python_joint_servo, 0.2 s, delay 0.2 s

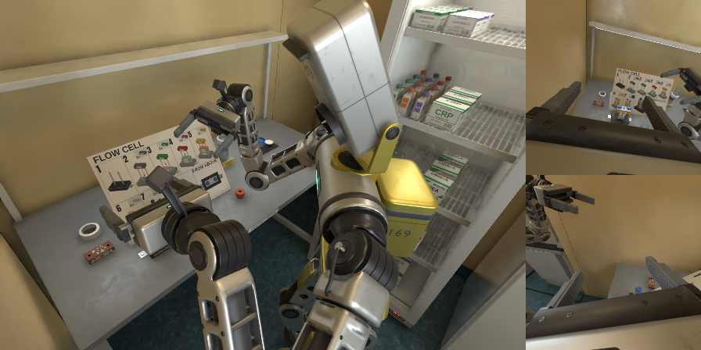R joints 43 7 6 126 73 -105 157, 417 -84 1221, 37 87 -31, 93 -32 20, 110. L joints 40 57 1 136 -104 67 18, 427 189 1271, 77 -59 -23, -61 -79 -3, 110. Torso joints 458. Base. Camera 206 535 1606, 5 -80 -60, -99 -11 6
right.servo_j([0.747, 0.114, 0.103, 2.199, 1.273, -1.826, 2.737])
right.gripper.move(0.110)
left.servo_j([0.692, 0.991, 0.021, 2.377, -1.818, 1.173, 0.316])
left.gripper.move(0.110)
torso.move(0.458)
base.move(0.000, 0.000, 0.000)

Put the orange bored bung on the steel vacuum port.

right.servo_j([0.747, 0.114, 0.105, 2.200, 1.273, -1.826, 2.736])
left.servo_j([0.694, 0.990, 0.019, 2.377, -1.820, 1.173, 0.317])
base.move(0.020, 0.000, -0.004)
